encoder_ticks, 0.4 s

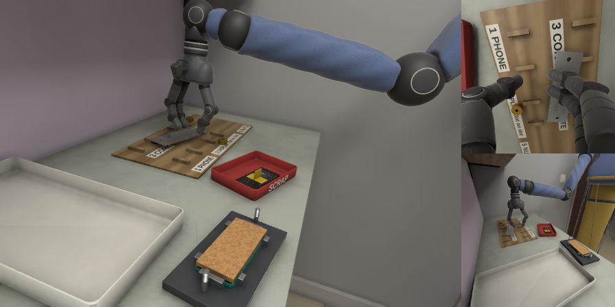R joints 33 6 17 70 -5 -102 26, 905 -445 79, 3 5 -100, 78 -63 -1, 41, tips 0 -37 177, 15 26 178, -15 27 178. Torso joints 931. Base. Camera 919 308 318, -16 -91 -39, -99 13 11
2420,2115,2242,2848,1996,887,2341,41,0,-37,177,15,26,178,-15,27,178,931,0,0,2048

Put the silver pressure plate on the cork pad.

2454,2157,2277,2777,1986,917,2307,29,0,-27,177,15,24,178,-15,24,178,931,0,0,2048
